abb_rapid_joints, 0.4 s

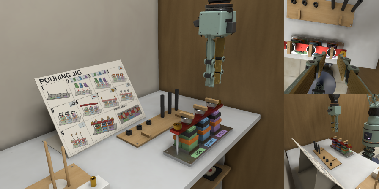R joints 7 30 114 0 35 -7, 704 -79 226, 1 0 -100, 0 -100 0, 38. Torso joints 157. Camera 323 697 456, 66 -68 -32, -72 -69 -3
MoveAbsJ [6.6,30.4,114.3,-0.1,34.8,-6.5], vmax, fine, tool0;
g_MoveTo 38.4;
Set_torso [156.6];

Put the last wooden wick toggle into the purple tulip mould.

MoveAbsJ [6.6,27.9,112.5,-0.1,39.5,-6.6], vmax, fine, tool0;
g_MoveTo 60.3;
